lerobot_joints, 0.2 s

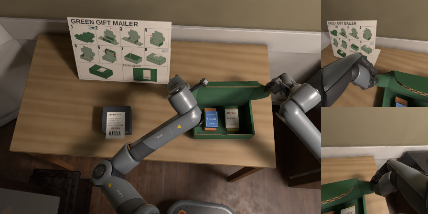R joints 39 42 -33 109 37 -85 88, 637 -128 194, 4 45 -89, 87 -46 -19, 0, tips 14 38 123, 24 50 124, 6 55 124, -14 43 56. L joints 31 49 -31 119 33 -91 102, 598 181 193, 15 -42 -89, -72 -67 19, 0, tips 15 -39 123, 24 -50 125, 6 -55 124, -14 -42 57. Torso joints 661. Base. Camera 145 216 1213, 34 5 -94, 12 -99 -2
{"right_j1.pos": 38.5, "right_j2.pos": 41.5, "right_j3.pos": -33.1, "right_j4.pos": 108.5, "right_j5.pos": 36.8, "right_j6.pos": -84.8, "right_j7.pos": 87.6, "right_grip.pos": 0, "right_thumb_x.pos": 14.3, "right_thumb_y.pos": 38.4, "right_thumb_z.pos": 122.9, "right_index_x.pos": 23.7, "right_index_y.pos": 49.6, "right_index_z.pos": 124.4, "right_middle_x.pos": 5.6, "right_middle_y.pos": 55.1, "right_middle_z.pos": 124.1, "right_ring_x.pos": -13.6, "right_ring_y.pos": 43.2, "right_ring_z.pos": 56.3, "left_j1.pos": 31.0, "left_j2.pos": 48.7, "left_j3.pos": -30.8, "left_j4.pos": 119.5, "left_j5.pos": 33.0, "left_j6.pos": -91.2, "left_j7.pos": 102.4, "left_grip.pos": 0, "left_thumb_x.pos": 14.7, "left_thumb_y.pos": -38.9, "left_thumb_z.pos": 123.0, "left_index_x.pos": 23.8, "left_index_y.pos": -50.2, "left_index_z.pos": 124.5, "left_middle_x.pos": 5.6, "left_middle_y.pos": -55.4, "left_middle_z.pos": 124.3, "left_ring_x.pos": -13.5, "left_ring_y.pos": -42.5, "left_ring_z.pos": 56.7, "t1.pos": 661.0, "forward.pos": 0.0, "left.pos": 0.0, "turn_left.pos": 0.0}

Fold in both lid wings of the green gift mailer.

{"right_j1.pos": 40.0, "right_j2.pos": 39.2, "right_j3.pos": -34.0, "right_j4.pos": 108.6, "right_j5.pos": 35.2, "right_j6.pos": -91.9, "right_j7.pos": 97.0, "right_grip.pos": 0, "right_thumb_x.pos": 21.8, "right_thumb_y.pos": 67.4, "right_thumb_z.pos": 109.4, "right_index_x.pos": 22.9, "right_index_y.pos": 34.5, "right_index_z.pos": 117.0, "right_middle_x.pos": 5.6, "right_middle_y.pos": 40.1, "right_middle_z.pos": 117.1, "right_ring_x.pos": -13.5, "right_ring_y.pos": 43.2, "right_ring_z.pos": 56.2, "left_j1.pos": 32.9, "left_j2.pos": 45.3, "left_j3.pos": -31.6, "left_j4.pos": 118.7, "left_j5.pos": 32.3, "left_j6.pos": -99.0, "left_j7.pos": 110.8, "left_grip.pos": 0, "left_thumb_x.pos": 22.0, "left_thumb_y.pos": -67.9, "left_thumb_z.pos": 109.0, "left_index_x.pos": 22.9, "left_index_y.pos": -35.0, "left_index_z.pos": 117.0, "left_middle_x.pos": 5.6, "left_middle_y.pos": -40.0, "left_middle_z.pos": 116.2, "left_ring_x.pos": -13.5, "left_ring_y.pos": -42.9, "left_ring_z.pos": 56.2, "t1.pos": 661.1, "forward.pos": -0.1, "left.pos": 0.0, "turn_left.pos": 0.0}
